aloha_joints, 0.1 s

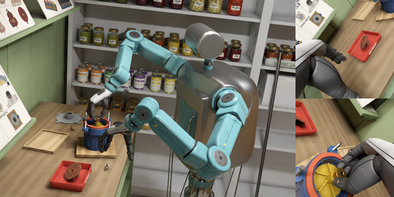R joints 124 46 -127 123 58 -57 85, 484 -190 1027, -1 1 -100, 100 6 -1, 16, tips 15 30 124, 24 62 125, 7 62 125. L joints 59 49 -27 101 77 -89 -10, 513 270 1092, 0 0 -100, -71 71 0, 95, tips 15 9 124, 21 -98 126, 4 -103 126. Torso joints 337. Base. Camera 861 1459 1760, -33 -88 -35, -94 31 9
[1.036, 0.849, -0.463, 1.768, 1.344, -1.560, -0.171, 0.99, 0.015, 0.009, 0.124, 0.021, -0.098, 0.126, 0.004, -0.103, 0.126, 2.168, 0.809, -2.211, 2.152, 1.018, -0.996, 1.487, 0.17, 0.015, 0.030, 0.124, 0.024, 0.062, 0.125, 0.007, 0.062, 0.125, 0.337, 0.000, 0.000, 0.000]

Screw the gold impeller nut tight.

[1.035, 0.849, -0.463, 1.768, 1.345, -1.560, -0.172, 0.99, 0.015, 0.009, 0.124, 0.021, -0.103, 0.125, 0.004, -0.103, 0.126, 2.117, 0.647, -2.135, 2.112, 1.091, -1.341, 1.964, 0.01, 0.019, 0.055, 0.115, 0.022, 0.051, 0.121, 0.006, 0.051, 0.120, 0.336, 0.000, 0.000, 0.000]
